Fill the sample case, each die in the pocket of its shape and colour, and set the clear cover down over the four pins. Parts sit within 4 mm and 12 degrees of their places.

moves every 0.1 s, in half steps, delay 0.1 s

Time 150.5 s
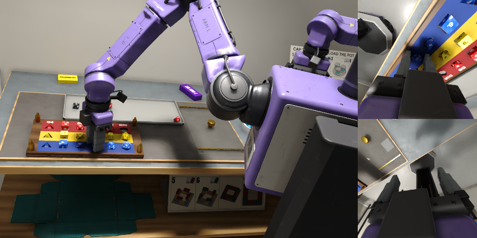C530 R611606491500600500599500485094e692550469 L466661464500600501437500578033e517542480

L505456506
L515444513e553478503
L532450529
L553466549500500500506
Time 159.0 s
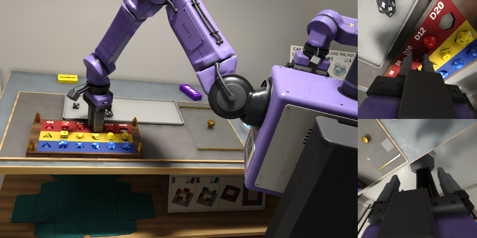C530 R611606491500600500599500486094e692550469 L461661488501600500562500422026e500537460

hold
L502500499500500500510
L502500499500500500507
hold
hold
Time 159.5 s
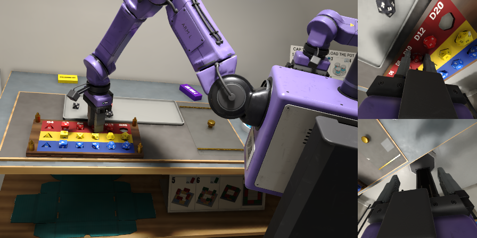C530 R611606491500600500599500486094e692550469 L462661488501600500562500422033e500537460

L500492500
L500482500
L500466504
L501448511
L503446530500498500500
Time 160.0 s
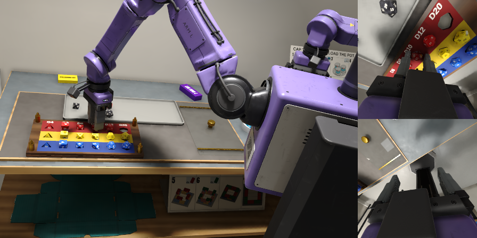C530 R611606491500600500599500486094e692550469 L462658489501600500562500422033e501536459

L506458553
L509476581498496501507
L509490605
L510496620500496500500
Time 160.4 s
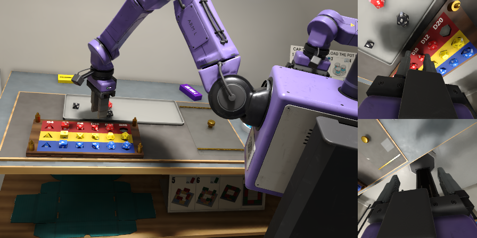C530 R612606491500600500599500486094e692550469 L462652497500600500563500423040e505534461

L514500627
L514502623502496499500
L514508618502496499500
L511516599
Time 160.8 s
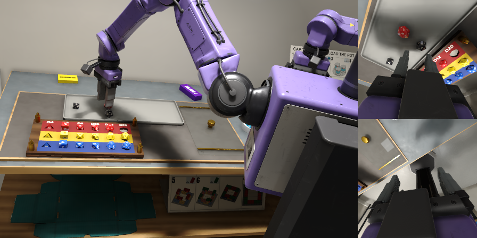C530 R611606491500600500599500486094e692550469 L464652517500600500565499424040e506539470

L507524577501496502500
L504524549
hold
L503506510
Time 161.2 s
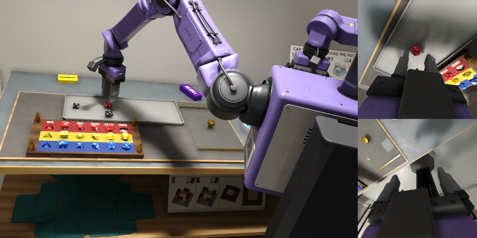C530 R611606492500600500599500486094e692550469 L465655529500600499566500425040e507547478

L502500504502500499500
hold
hold
hold
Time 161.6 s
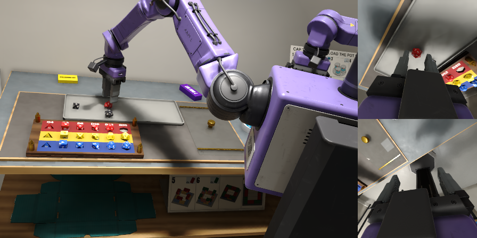C530 R611606491500600500599500486094e692550469 L466656529500600500566500425040e507548478

L500510500
L499520498
L499532498
L499534498e500520513
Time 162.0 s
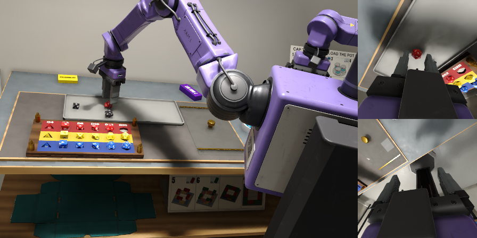C530 R611606491500600500599500486094e692550469 L466657529500600500566500425040e506549479

L500530500
L501522502
hold
hold
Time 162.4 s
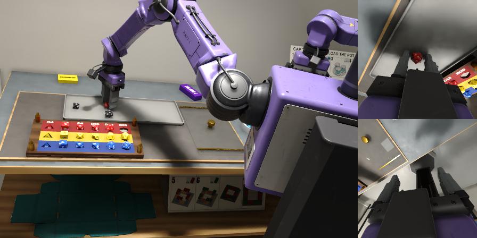C530 R611606491500600500599500486094e692550469 L465662530500600500566500425040e506552481

hold
L500500500500500500483
hold
hold
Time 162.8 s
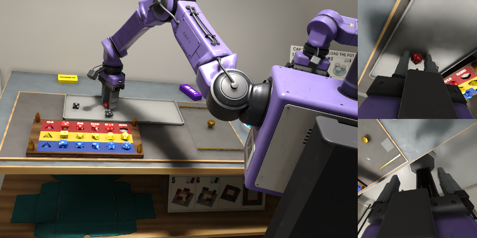C530 R611606491500600500599500486094e692550469 L466662530500600500566500425027e506552481

hold
hold
L499500498500500500495
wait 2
L500488500
L502474499
L504450496
L507432488
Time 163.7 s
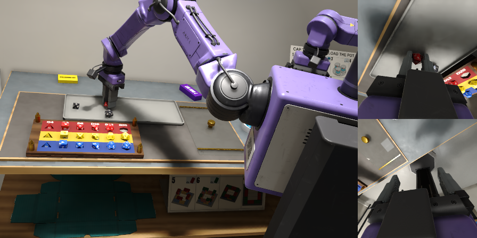C530 R611606491500600500599500486094e692550469 L465661529500600500566500425026e506552480

L517432467
L529442446
L542464421
L550482406500498500500
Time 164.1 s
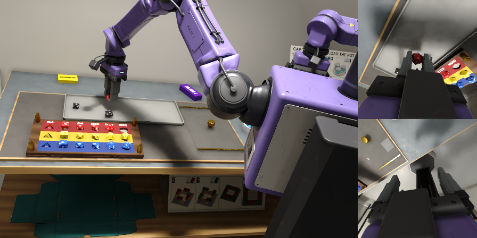C530 R611606491500600500599500486094e692550469 L468651526500600501566500425026e509543476

L555494395
L558498391
L558500391
L554502397
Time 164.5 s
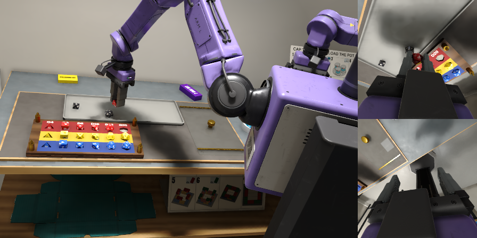C530 R611606491500600500599500486094e692550469 L476649510500600501567501426026e513532467

L545516415497498499500
L533530437
L522538463
L511538481
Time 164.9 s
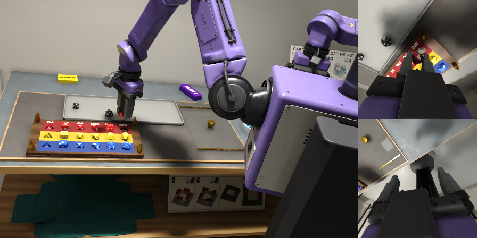C530 R612606491500600500599500486094e692550469 L483651496500600501567500426026e516527461

L504526494
L501514497
hold
hold
